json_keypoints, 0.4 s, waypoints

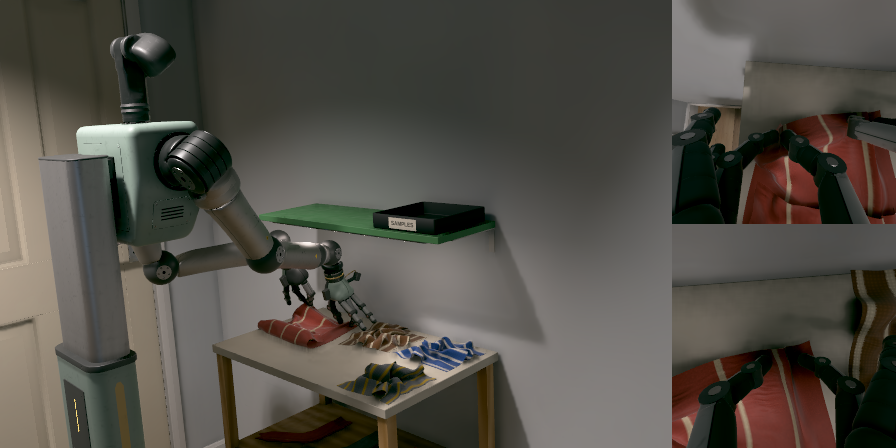R 670 -13 19, 23 2 -97, 3 -100 -1, 29, tips 0 -23 145, 23 103 129, 0 24 147, -23 102 129. L 639 123 66, 43 -1 -90, 0 -100 1, 0, tips 0 5 146, 23 -78 145, 0 -13 147, -23 -78 145. Base. Camera -725 -1553 701, 66 73 -18, 74 -67 -6
{"right": {"points": [642.7, -15.5, 135.6, 668.9, 11.2, 19.0, 670.5, -37.5, 18.4], "thumb": [0.0, -22.8, 144.9], "index": [23.0, 102.8, 128.9], "middle": [0.0, 23.7, 146.7], "ring": [-23.0, 102.2, 129.4]}, "left": {"points": [587.6, 124.2, 174.4, 639.2, 113.5, 66.1, 639.2, 133.5, 66.0], "thumb": [0.0, 4.5, 146.0], "index": [23.0, -77.6, 145.1], "middle": [0.0, -12.6, 147.3], "ring": [-23.0, -77.6, 145.3]}, "base": [0.0, 0.0, 0.000]}

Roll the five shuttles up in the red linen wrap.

{"right": {"points": [642.1, -10.0, 134.2, 668.5, 11.2, 17.8, 669.8, -23.3, 16.9], "thumb": [0.0, -15.0, 144.9], "index": [23.0, 101.9, 129.4], "middle": [0.0, 16.2, 146.6], "ring": [-23.0, 102.7, 128.8]}, "left": {"points": [587.2, 124.0, 174.7, 638.9, 113.2, 66.4, 638.8, 133.2, 66.3], "thumb": [0.0, -7.7, 139.7], "index": [23.0, -77.5, 145.2], "middle": [0.0, 4.5, 140.2], "ring": [-23.0, -76.6, 145.8]}, "base": [-0.1, -0.4, 0.000]}
